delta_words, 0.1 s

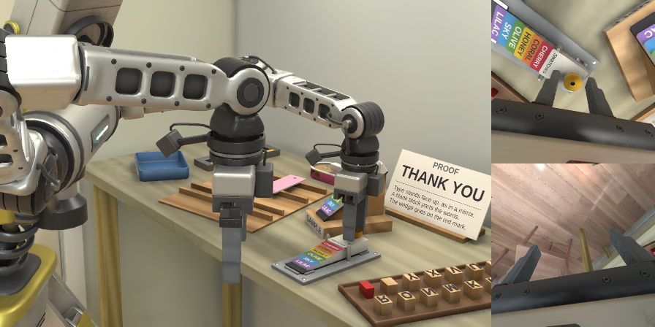R -8 403 863, 0 100 0, 6 0 100, 110. L 208 560 1298, -1 100 0, 49 0 87, 42. Base. Camera 608, 0 32 95, 100 -1 0

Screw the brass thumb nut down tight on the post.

R right 0 tipaway 0 L left 3 up 28 away 2 tipaway 0 open 15 B500500500
